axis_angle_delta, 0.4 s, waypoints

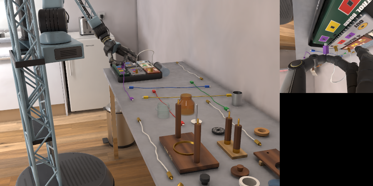R 501 161 112, 29 -64 -71, 96 23 18, 0, tips 0 -11 159, 30 97 175, 0 7 162, -30 98 175. Base. Camera -250 -1659 599, 41 85 -33, 90 -44 -3

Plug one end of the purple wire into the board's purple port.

position: 0.5 -0.4 -0.5; rotation: -0.02 -0.01 1.00 21.4; thumb: 0.0 0.7 -0.5; index: 0.0 -0.2 0.1; middle: 0.0 -1.2 -0.8; ring: 0.0 -0.2 0.1
base: 0.0 0.0 0.0
